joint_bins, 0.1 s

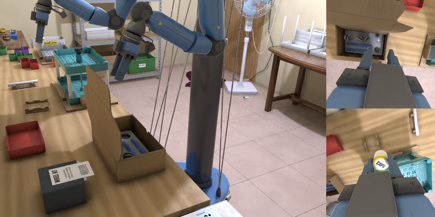R joints 10 23 99 2 -107 -4, 596 -303 304, 26 -2 -97, -10 -100 -1, 41. L joints 0 -18 138 0 -95 -1, 393 216 270, 42 0 -91, -2 -100 -1, 43. Torso joints 798. Base. Camera 690 1210 617, -39 -82 -42, -91 42 2

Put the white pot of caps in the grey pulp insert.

128 128 129 128 128 128 104 128 128 128 128 128 128 116 128 123 144 128
